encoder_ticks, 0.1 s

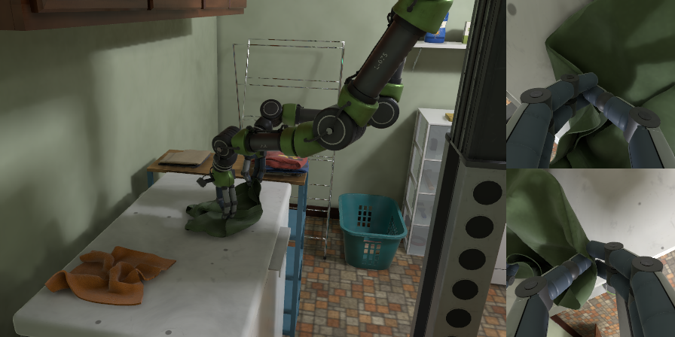R joints -3 0 91 40 -68 115, 508 -124 947, 5 8 -100, -49 -86 -9, 0, tips 0 -7 146, 12 4 146, -12 6 148. L joints -22 21 58 13 -55 151, 555 20 896, -16 17 -97, 67 -70 -24, 0, tips 0 1 145, 12 -2 146, -12 -5 149. Torso joints 828. Base. Camera 238 1150 1496, 19 -91 -36, -98 -21 2
2016,2049,3085,2504,1270,3356,0,0,-7,146,12,4,146,-12,6,148,1795,2288,2706,2193,1420,3764,0,0,1,145,12,-2,146,-12,-5,149,828,0,0,2048

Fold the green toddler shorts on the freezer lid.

2016,2049,3084,2504,1271,3355,0,0,17,133,12,-12,137,-12,-14,137,1821,2217,2837,2249,1398,3702,0,0,-20,132,12,12,138,-12,17,137,828,0,0,2048
